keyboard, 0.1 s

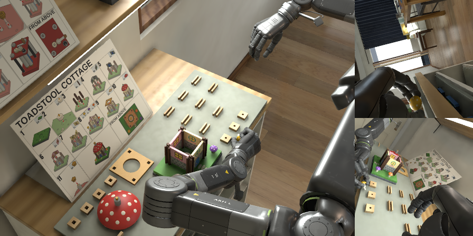R 272 972 1111, -26 95 -17, -80 -31 -51, 32, tips 15 24 124, 24 71 125, 7 70 125, -10 41 66, -22 39 59. L 196 1131 883, -25 45 86, -95 7 -32, 18, tips 15 -31 125, 23 -65 125, 6 -64 125, -10 -41 66, -21 -39 59. Base. Camera 2014, 0 76 65, 100 0 0

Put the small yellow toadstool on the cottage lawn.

L> x10 thumb 0 -2 0 index 0 2 -1 middle 0 2 0 ring 0 0 -1 little 1 0 -3
